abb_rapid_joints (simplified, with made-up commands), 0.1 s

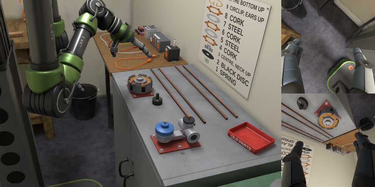R joints -56 -13 138 -47 -92 -90, 367 30 1101, 41 38 -83, -77 63 -9, 126, tips 0 -75 145, 12 74 147, -12 74 146. L joints 102 -9 75 37 -93 9, 145 509 739, 33 33 -88, 63 -77 -5, 126, tips 0 75 145, 12 -74 147, -12 -74 147. Torso joints 747. Base. Camera 101 -938 1500, 26 82 -50, 96 -29 2
T_ROB_R: MoveAbsJ [-56.2,-13.3,138.1,-47.3,-92.3,-89.8], v10, fine, tool0;
T_ROB_R: g_MoveTo 126.1;
T_ROB_R: Set_thumb [0.0,-75.1,145.3];
T_ROB_R: Set_index [11.5,73.8,146.8];
T_ROB_R: Set_middle [-11.5,73.8,146.2];
T_ROB_L: MoveAbsJ [101.5,-9.3,75.2,36.8,-92.8,9.3], v10, fine, tool0;
T_ROB_L: g_MoveTo 126.1;
T_ROB_L: Set_thumb [0.0,75.2,145.4];
T_ROB_L: Set_index [11.5,-74.1,146.5];
T_ROB_L: Set_middle [-11.5,-74.1,146.5];
Set_torso [747.4];
Set_base [0.0,0.0,0.0];

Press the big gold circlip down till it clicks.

T_ROB_R: MoveAbsJ [-56.8,-14.6,139.5,-47.8,-92.1,-89.2], v80, fine, tool0;
T_ROB_R: Set_thumb [0.0,-75.4,145.2];
T_ROB_R: Set_index [11.5,74.2,147.2];
T_ROB_R: Set_middle [-11.5,73.7,146.3];
T_ROB_L: MoveAbsJ [101.5,-9.3,75.2,36.9,-92.7,9.3], v10, fine, tool0;
